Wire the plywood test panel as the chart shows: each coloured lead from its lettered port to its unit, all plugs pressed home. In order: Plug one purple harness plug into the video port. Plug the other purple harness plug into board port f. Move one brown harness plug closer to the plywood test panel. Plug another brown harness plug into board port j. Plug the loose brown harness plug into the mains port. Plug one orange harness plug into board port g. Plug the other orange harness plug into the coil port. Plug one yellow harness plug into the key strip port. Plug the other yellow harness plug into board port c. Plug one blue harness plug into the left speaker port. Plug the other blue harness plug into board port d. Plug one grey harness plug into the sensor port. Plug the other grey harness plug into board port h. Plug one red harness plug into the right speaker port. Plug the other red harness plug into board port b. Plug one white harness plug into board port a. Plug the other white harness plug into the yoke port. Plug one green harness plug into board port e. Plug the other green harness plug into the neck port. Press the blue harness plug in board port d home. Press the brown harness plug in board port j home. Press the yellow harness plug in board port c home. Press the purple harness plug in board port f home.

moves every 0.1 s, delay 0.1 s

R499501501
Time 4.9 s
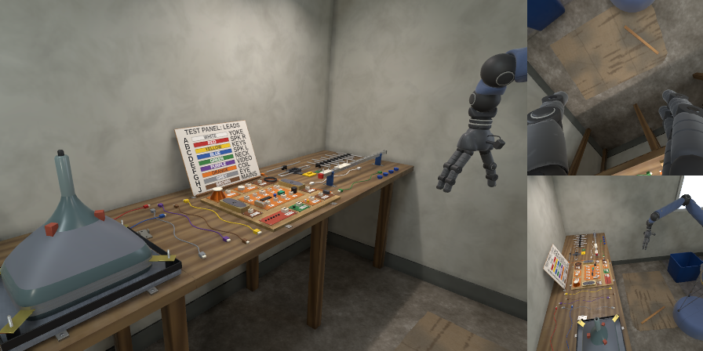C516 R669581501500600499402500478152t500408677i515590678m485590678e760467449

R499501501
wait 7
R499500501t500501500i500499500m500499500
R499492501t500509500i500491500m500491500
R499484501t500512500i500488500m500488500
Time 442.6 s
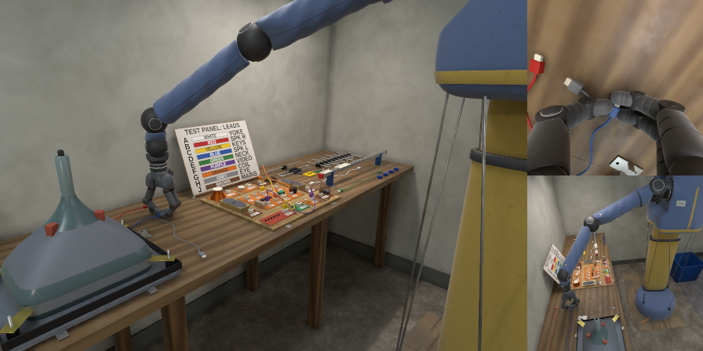C516 R410622536500600500595501467001t500485658i515503658m485514660e500469543

R502452499500500501500i500499500
R502445500501500503500
R502442500501500505500
R502441500501500507500
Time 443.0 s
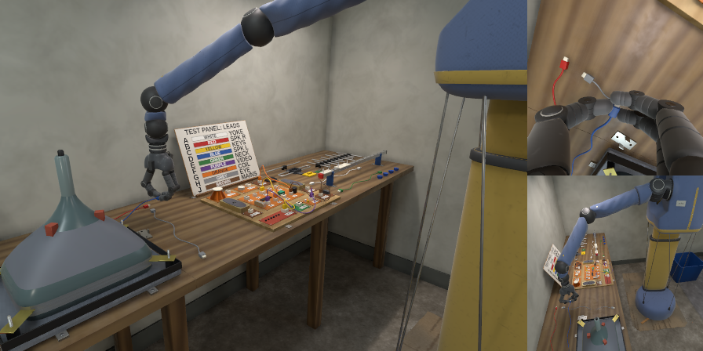C516 R411602536496600502594504467000t500485658i515502658m485514660e505453557

R502442499501500508500
R502442499502500508500
R502442499502500508500
R502442500501500508500
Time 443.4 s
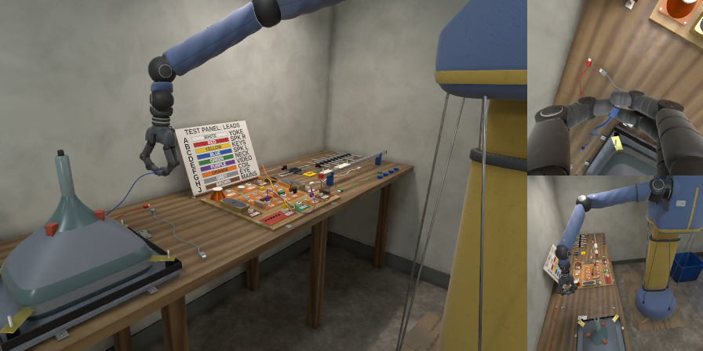C516 R411578536484599505593517468000t500485658i515502658m485514660e513437570

R503443500501501508500
R503443500500502508500
R503443498499505507500
R504442499497509506500
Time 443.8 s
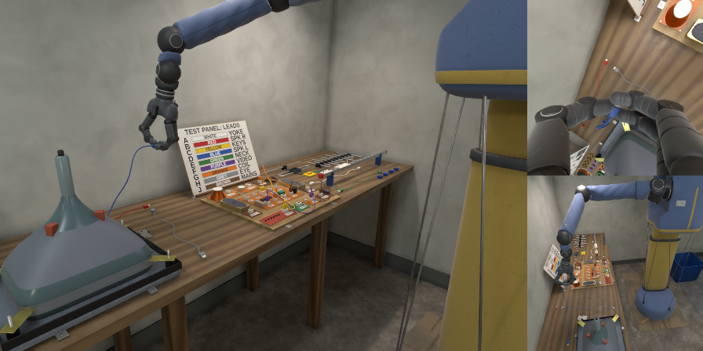C516 R411554536472596506590528466000t500485658i515502658m485514660e523424579

R504443497495511505500
R505444497493513504500e519485514
R505445497492514504500e517489512
R505451498493514504500
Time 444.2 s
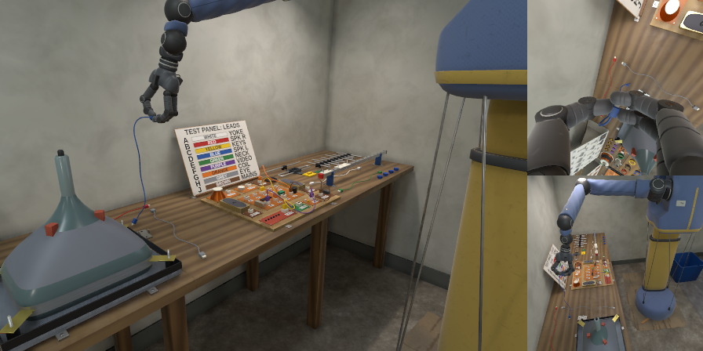C516 R412530535466594505580531449000t500485658i515502658m485514660e532416585

R504459498494512503500
R503471497496508502500
R502481499497505501500
R502491499
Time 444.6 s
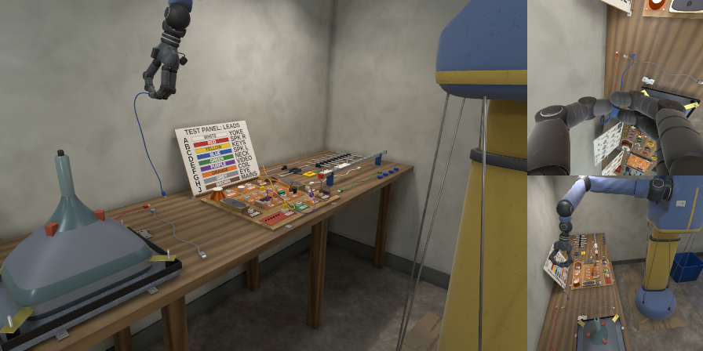C516 R413515534463593503570530436000t500485658i515502658m485514660e536413588

Rt500504499i500501501
hold
hold
hold
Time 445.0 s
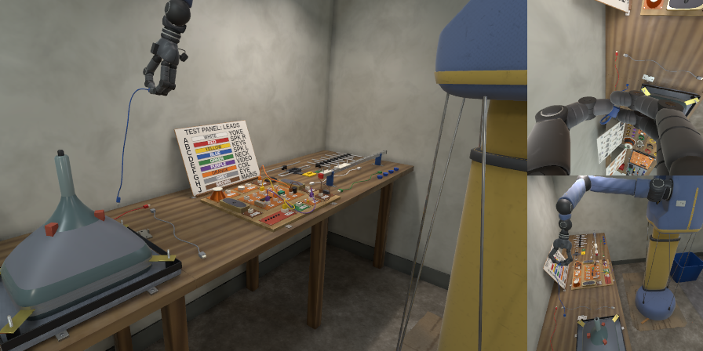C516 R413513534463593503569530434000t500485659i515502658m485514660e536412588

hold
R506500500498502499500
R512502500495505498500
R520503502491510497500
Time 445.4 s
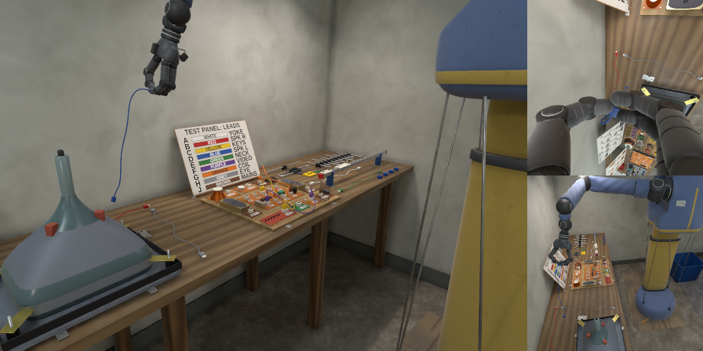C516 R414514534464593502568528432000t500485659i515502658m485514660e537412589

R528505503487514496500
R535506503483518495500
R540508503481521493500t500504498i500499500e529490515
R542508504480522491500t500505497m500493496e530494515
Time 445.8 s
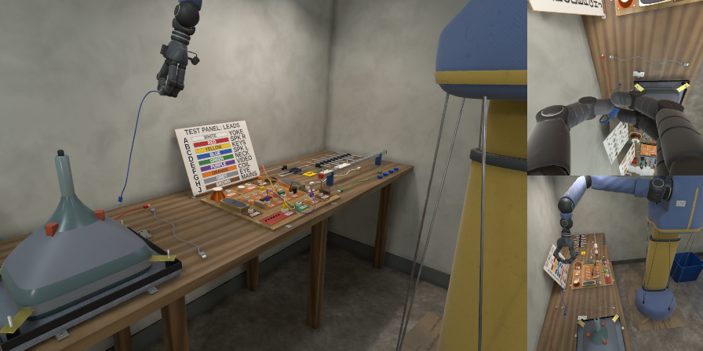C516 R426516535468594491552509415000t500485659i515502658m485514660e547407594

R542509503481522490500i500499499
R541513502483521489500
R538519500485521488500
R531527496488520489500
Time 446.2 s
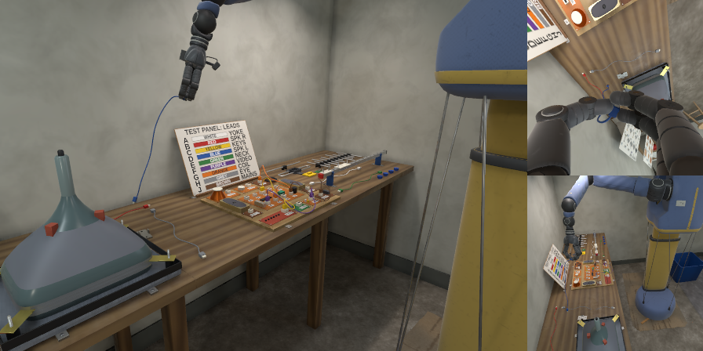C516 R442521535476594476523481404000t500485659i515501658m485514660e559405599

R526536493492520490500
R520546490497519491500e487513496
R517552487500518491500e479515493
R517553483501515493500e476516491
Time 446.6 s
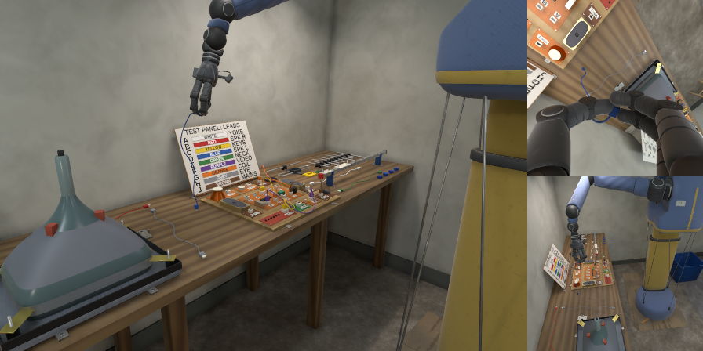C516 R452537532482595473492472404000t500486659i515501657m485514660e555409598

R520551481502513494500e476516490
R524546477503510495500
R529543474504506496500
R532540471505502497500
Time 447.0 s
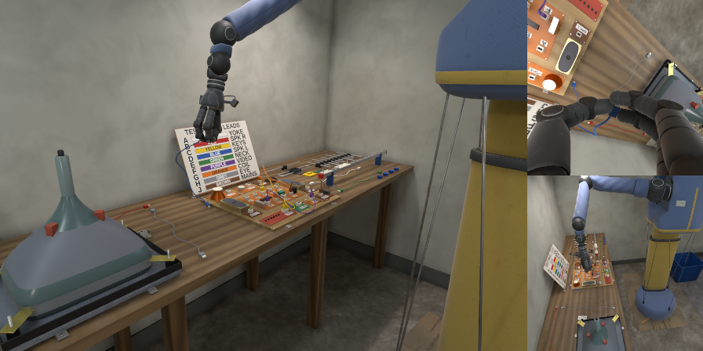C516 R461558524487597479473476407000t500486659i515501657m485514660e545414594

R533540470505501497500
R533539468505500497500
R534539468505500497500t500504498i500501501m500493497
R534538468505500497500t500505497
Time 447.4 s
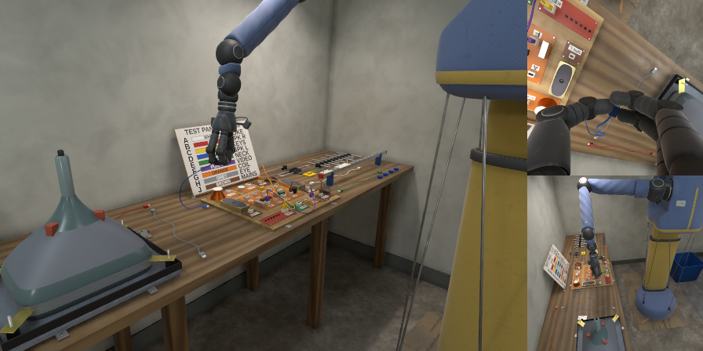C516 R474575511491599486471484406000t500486659i515501657m485514660e533421587

R534539469505500497500t500504498
R534539469504500497500m500494497
R534539468504500497500t500502499i500502501m500495498
R534539469505500497500m500495497
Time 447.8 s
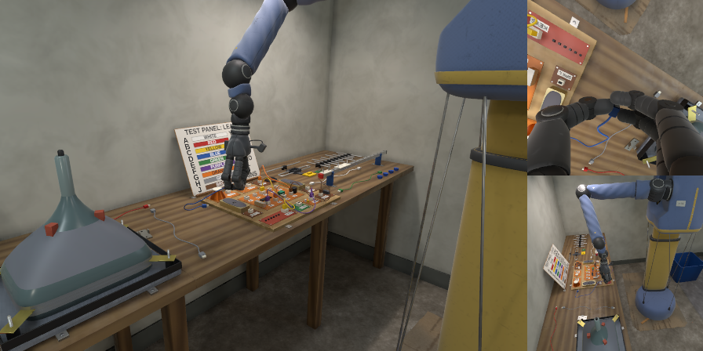C516 R487591499496600493470492405000t500485659i515502658m485514661e520432577

R533539469505499498500t500503498i500501500m500494497e469533466
R532538470504500498500i500499500
R529535471503500498500t500504498
R529534475t500505497i500498499m500493496
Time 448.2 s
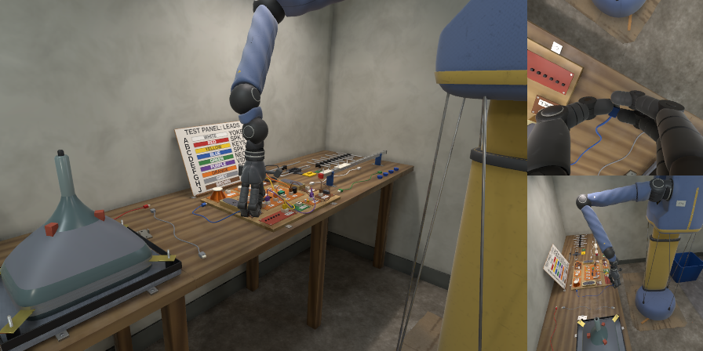C516 R501607486499600499470499405000t500485659i515503658m485514661e508446563

R527533476
R527533477501500501500
R526533476502500503500
R525533477504500505500e486533466
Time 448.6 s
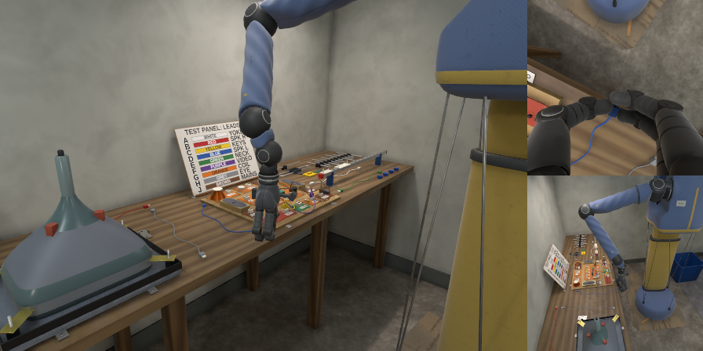C516 R511621476500600501470501405000t500485659i515501658m485514660e502460551

R524533479506500507500
R520533481508500509500
R516534485509500510500
R511532491509500510500
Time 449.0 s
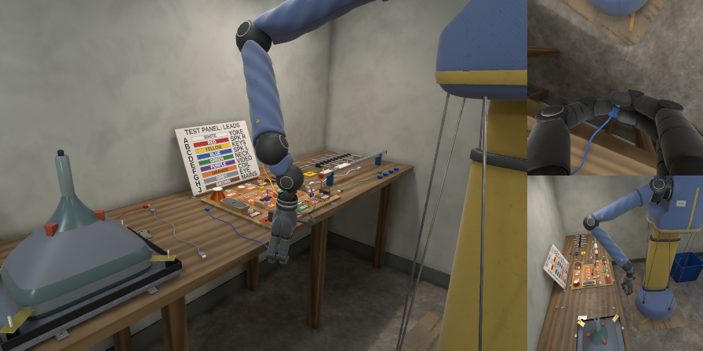C516 R520635468490599511469507405000t500485659i515501658m485514660e497477533

R506527495508500509500e498532464
R503519498506500507500
R501512499504500505500
Ri500500501m500493497
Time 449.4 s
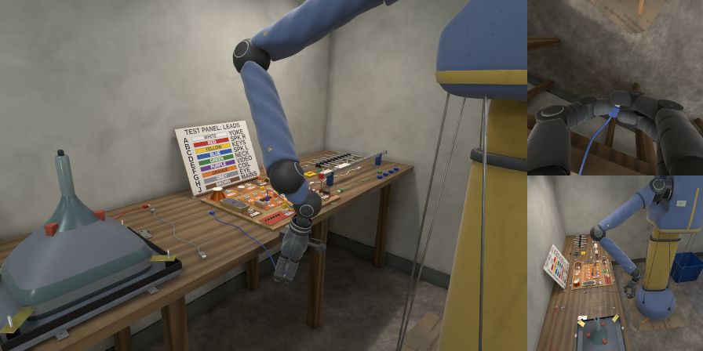C516 R521645466479596520468513406000t500485659i515501658m485514660e497488521

R501502500t500503498i500502501m500495497
Rt500502499
hold
hold
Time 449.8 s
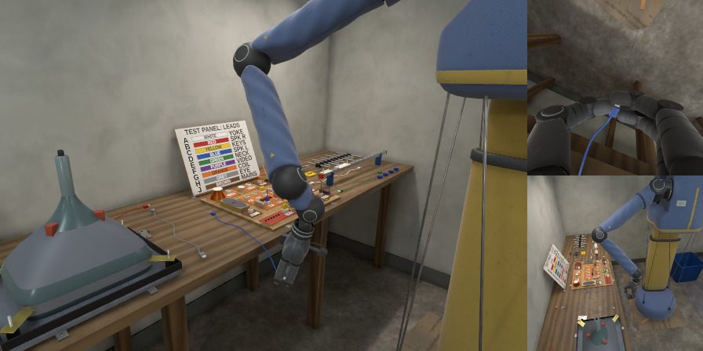C516 R521646466478595521468513406000t500485659i515503659m485514660e497489520

Rm500496498
Rt500501500m500499500
Rt500499500m500501500
Rt500498500i500502500m500502500
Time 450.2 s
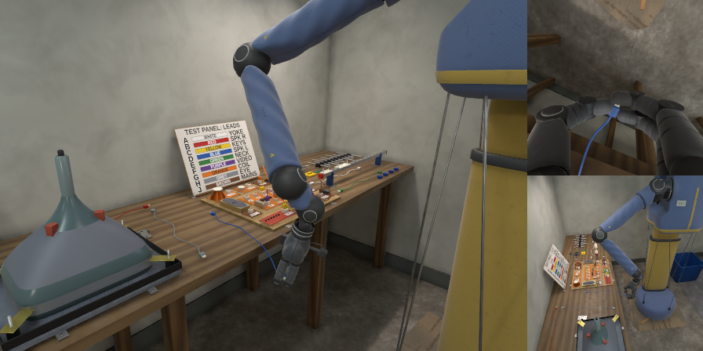C516 R521646466478595521468513406001t500485659i515503659m485514661e497489520

Rt500496500i500504500m500504500
Rt500495500i500505500m500505500
Rt500490500i500517501m500510500
Rt500494499i500516501m500506499
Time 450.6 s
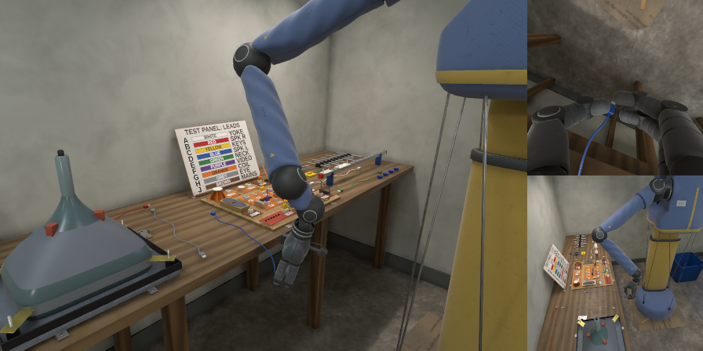C516 R521646466478595521468513406013t500479659i515510659m485520661e497489520

hold
hold
hold
Ri500501500
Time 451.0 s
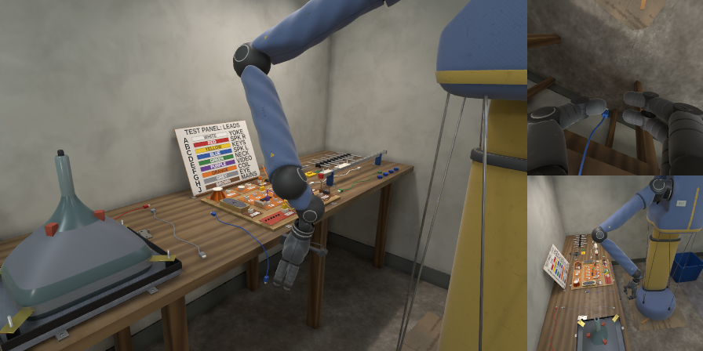C516 R521646466478595521468513406025t500475658i515522660m485523660e497489520

hold
hold
hold
hold
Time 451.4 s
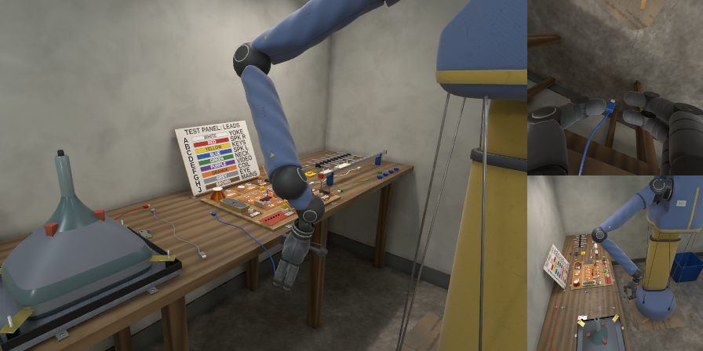C516 R521646466478595521468513406025t500475658i515523660m485523660e497489520

hold
hold
R501501500
hold
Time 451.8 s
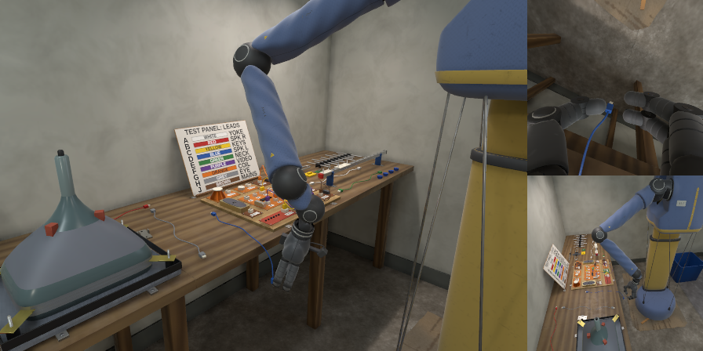C516 R521646466478595521468513406025t500475658i515523660m485523660e497489520

hold
hold
hold
hold
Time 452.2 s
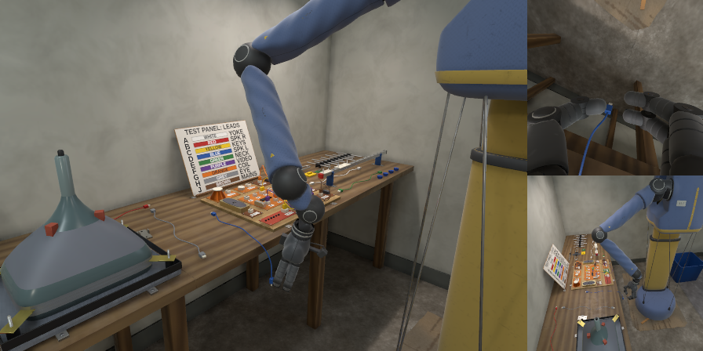C516 R521646466478595521468514406025t500475658i515523660m485523660e497489520

hold
Rt500495506i500506506m500505506
Rt500480516i500524516m500523516
Rt500455521i500548520m500548520
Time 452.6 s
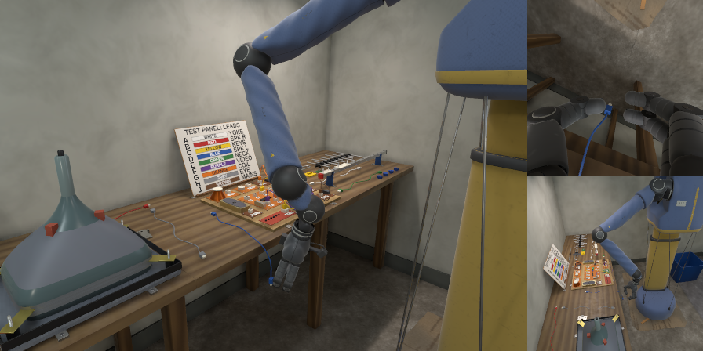C516 R521646466478595521468513406039t500468666i515531667m485531667e497489520

Rt500447513i500553512m500552512
Rt500459503i500543502m500543502
Rt500476497
Rt500488497i500510498m500511498
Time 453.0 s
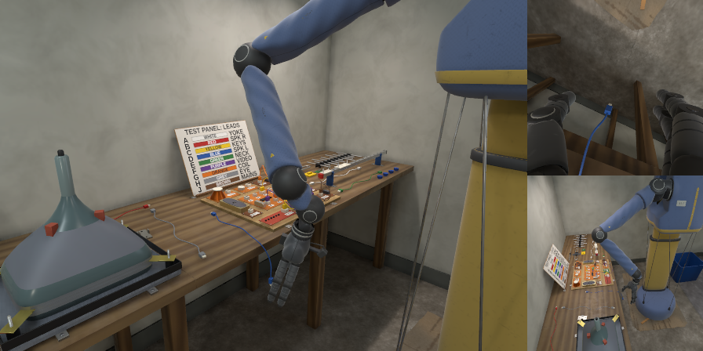C516 R521646466478595521468513406150t500414678i515587679m485587679e497489520

Rm500503499
hold
R501496500500501501500
R501491500499502502500t500503500i500498500m500498500
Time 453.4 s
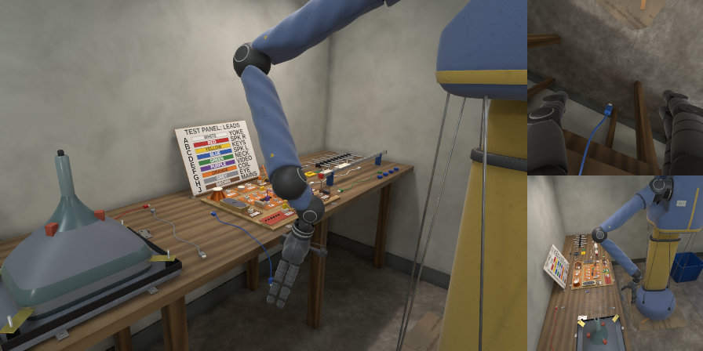C516 R521646466478595521468513406152t500408677i515590678m485590678e497489521

R501483501497504503500t500511500i500490500m500489500
R500475503496506505500t500512500i500489500m500488500
R498467508495508507500t500510499i500490499m500489499e501477526
R497462511494510508500t500508499i500490499m500490499e502472531
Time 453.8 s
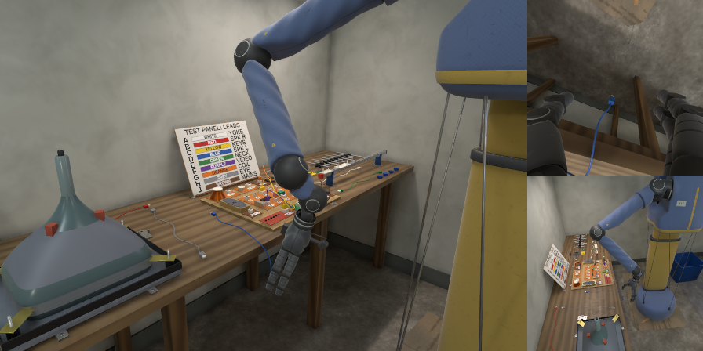C516 R521636468473595518460506409134t500421677i515578679m485577678e498483528

R496464514494509508500t500506500i500489500m500489500e504471534
R495469514494508507500t500506500i500488500m500488500
R495477511496506505500t500506500i500488500m500488500
R497485508497504503500t500507500i500489500m500488500
